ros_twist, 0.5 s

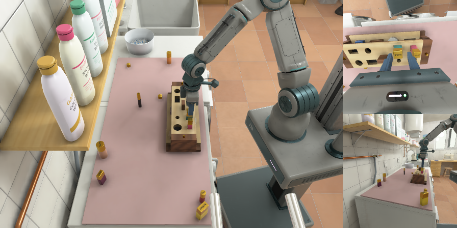R 421 -165 163, 1 1 -100, 23 97 1, 41. Base. Camera 692 601 1038, -16 -65 -75, -97 25 -1

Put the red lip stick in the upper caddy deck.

twist: {linear: {x: 0.029, y: 0.195, z: 0.039}, angular: {x: 0.00, y: 0.01, z: 0.52}}
gripper: {position: 0.041}
cmd_vel: {linear: {x: 0.000, y: 0.000}, angular: {z: 0.000}}
